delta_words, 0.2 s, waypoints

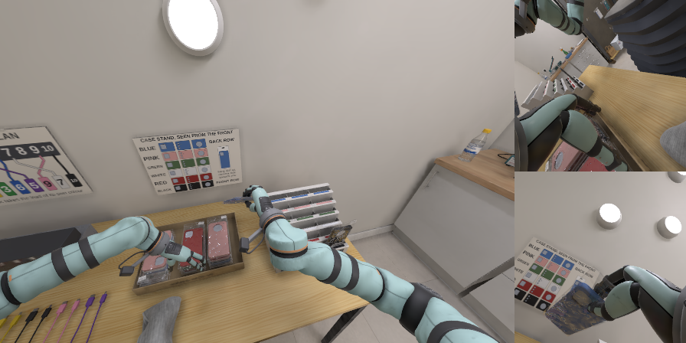R -30 358 373, -46 62 64, 0 -72 69, 6, tips 13 29 105, 20 48 105, 6 48 106. L -225 560 271, 2 100 -1, -100 2 -6, 81, tips 13 11 103, 18 -86 105, 3 -90 105. Base. Head 6 32. Camera 675, 0 57 82, 100 0 0

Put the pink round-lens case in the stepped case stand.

R right 9 up 30 away 30 tipnear 7 cw 2 tipright 6 close 6t501514495i498493498m499492496 L right 14 away 29 ccw 2t500500501i500497498m500500500 B500500500 E500501
